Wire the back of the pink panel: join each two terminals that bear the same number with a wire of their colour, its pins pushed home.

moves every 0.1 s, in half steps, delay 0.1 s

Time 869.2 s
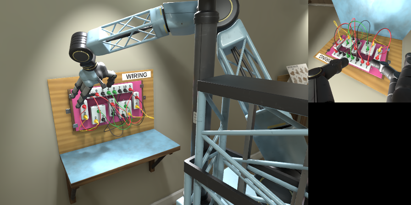C517 R439558487500571570414535464060t500457666i530624657m500541669r470625657e553487416

R536500482504514534500e543474473
R536502480504512534500e539476469
R532502484504512530500e533482476
R527504487503510524500e527490487
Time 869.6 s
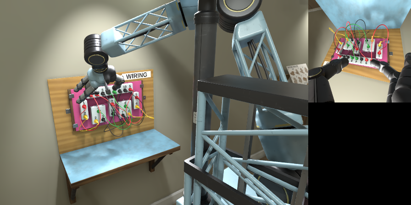C517 R446558483490567573404514474060t500457666i530624657m500541669r470625657e564481410

R519502492502506518500e513494494
R513502494499504512500e503496494
hold
hold
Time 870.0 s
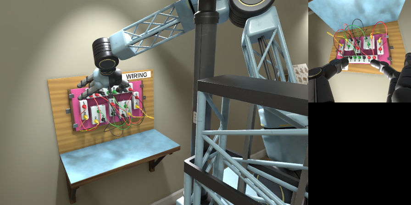C517 R449558481484564575402500479060t500457666i530624657m500541669r470625657e570478406

hold
hold
hold
hold
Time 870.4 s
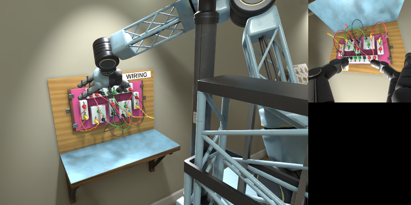C517 R449558481484564575402500479060t500457666i530624657m500541669r470625657e570478406

hold
hold
hold
hold
